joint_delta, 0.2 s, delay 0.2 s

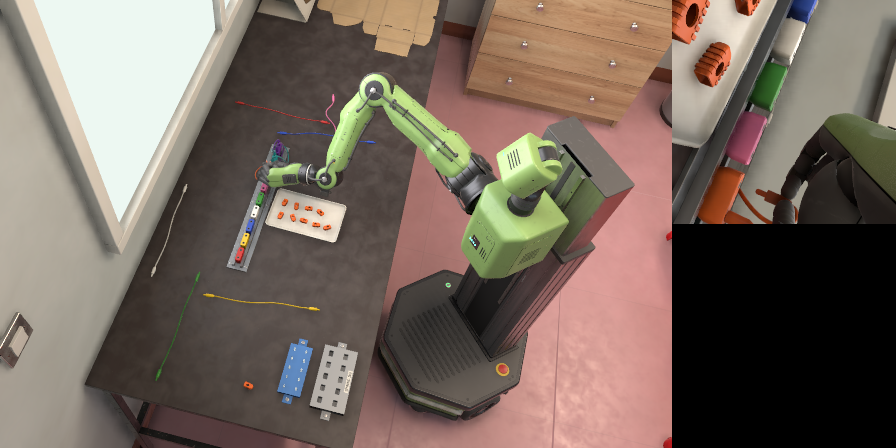R joints -45 116 113 -70 60, 497 -564 76, 15 -94 -31, 99 15 1, 0, tips 18 38 106, 19 56 108, 7 45 63, -10 43 55. Torso joints 498. Base. Camera 956 558 1669, -30 -45 -84, -89 45 7

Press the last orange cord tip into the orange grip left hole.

R501496500506501500t501508496i502492495m500500501r500499501 B500500500
